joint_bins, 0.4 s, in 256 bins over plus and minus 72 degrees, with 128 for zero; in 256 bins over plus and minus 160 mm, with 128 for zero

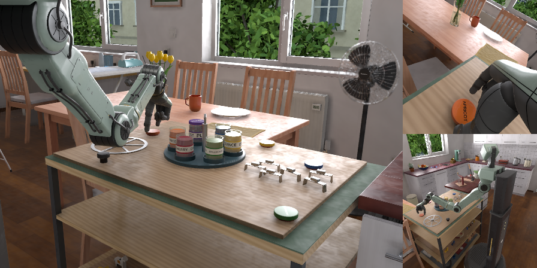R joints -27 39 77 7 -78 10, 715 380 51, -8 20 -98, 93 37 0, 47, tips 20 11 149, 20 102 150, 8 52 90, -13 48 79. Torso joints 591. Base. Camera -305 -811 457, 71 65 -27, 67 -74 1

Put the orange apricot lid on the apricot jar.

128 127 125 128 132 128 85 128 133 128 128 122 128 128 128 128 128 128 128 128 128 128 128
